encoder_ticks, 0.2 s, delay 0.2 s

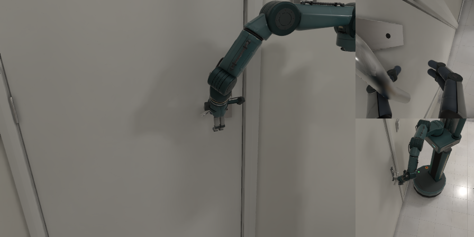R joints 0 -43 75 69 -52 51 -56, 586 163 950, 40 -47 -79, -60 52 -61, 51, tips 0 -34 122, 10 31 123, -10 31 123. Torso joints 848. Camera 53 1082 1388, 56 -74 -37, -81 -58 -6
2053,1560,2903,2829,1457,2633,1412,51,0,-34,122,10,31,123,-10,31,123,848

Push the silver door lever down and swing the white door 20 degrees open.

2040,1577,2939,2821,1457,2642,1401,49,0,-32,122,10,31,123,-10,31,123,847
